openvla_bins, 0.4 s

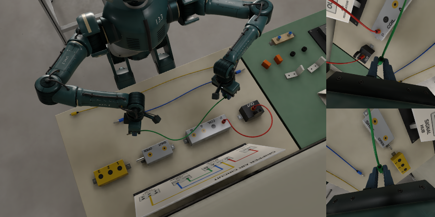R -119 95 1136, -11 57 82, -1 82 -57, 16. L 282 -59 1192, 26 44 86, -69 -54 49, 16. Base. Camera 1267, -1 -37 -93

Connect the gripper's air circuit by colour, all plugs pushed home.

150 128 107 118 182 136 0 102 146 100 87 93 111 0 128 128 128
